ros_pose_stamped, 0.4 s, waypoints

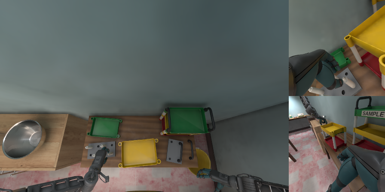R -22 -381 214, -50 36 -78, 69 71 -11, 96, tips 15 -12 123, 21 106 124, 4 106 125, -13 107 122. L 130 263 166, 0 -1 -100, -100 0 0, 26, tips 15 -26 124, 24 -67 125, 6 -67 125, -10 -40 66. Base. Head 0 69. Camera 216 0 1079, 36 0 -93, 0 -100 0
right_pose: {position: {x: -0.0219, y: -0.3810, z: 0.2143}, orientation: {x: -0.371, y: -0.869, z: -0.072, w: 0.320}}
right_gripper: {position: 0.0960}
right_thumb: {thumb_x: 0.0150, thumb_y: -0.0121, thumb_z: 0.1231}
right_index: {index_x: 0.0211, index_y: 0.1057, index_z: 0.1242}
right_middle: {middle_x: 0.0040, middle_y: 0.1064, middle_z: 0.1253}
right_ring: {ring_x: -0.0125, ring_y: 0.1067, ring_z: 0.1216}
left_pose: {position: {x: 0.1300, y: 0.2627, z: 0.1657}, orientation: {x: 0.706, y: -0.708, z: 0.002, w: 0.004}}
left_gripper: {position: 0.0261}
left_thumb: {thumb_x: 0.0154, thumb_y: -0.0261, thumb_z: 0.1241}
left_index: {index_x: 0.0237, index_y: -0.0671, index_z: 0.1252}
left_middle: {middle_x: 0.0063, middle_y: -0.0673, middle_z: 0.1249}
left_ring: {ring_x: -0.0098, ring_y: -0.0405, ring_z: 0.0658}
base: {forward: 0.0000, left: 0.0000, turn_left: 0.000}
head: {pan: 0.001, tilt: 1.200}

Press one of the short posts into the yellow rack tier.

right_pose: {position: {x: -0.0221, y: -0.3809, z: 0.2144}, orientation: {x: -0.371, y: -0.869, z: -0.072, w: 0.320}}
right_thumb: {thumb_x: 0.0149, thumb_y: -0.0120, thumb_z: 0.1231}
right_index: {index_x: 0.0211, index_y: 0.1056, index_z: 0.1243}
right_middle: {middle_x: 0.0039, middle_y: 0.1063, middle_z: 0.1253}
right_ring: {ring_x: -0.0126, ring_y: 0.1067, ring_z: 0.1216}
left_pose: {position: {x: 0.1289, y: 0.2617, z: 0.1259}, orientation: {x: 0.705, y: -0.709, z: -0.001, w: 0.001}}
left_thumb: {thumb_x: 0.0153, thumb_y: -0.0262, thumb_z: 0.1242}
left_middle: {middle_x: 0.0063, middle_y: -0.0674, middle_z: 0.1248}
left_ring: {ring_x: -0.0098, ring_y: -0.0404, ring_z: 0.0659}
head: {pan: -0.002, tilt: 1.200}
